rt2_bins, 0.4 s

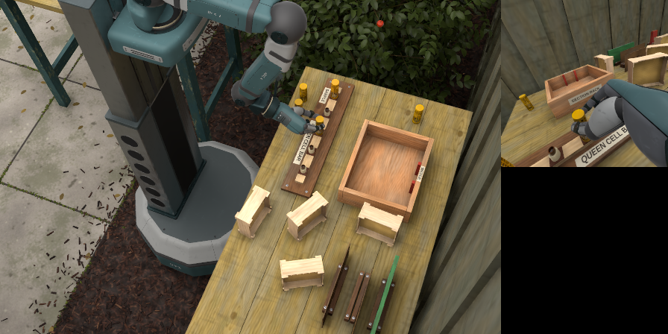R 472 58 88, 57 58 -58, 71 -70 0, 10, tips 16 30 124, 15 64 125, 6 45 63. Camera 800 -906 1662, -25 42 -87, 92 39 -8

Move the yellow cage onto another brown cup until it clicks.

0 128 128 129 128 128 128 255 128 127 129 128 129 128 128 128 130
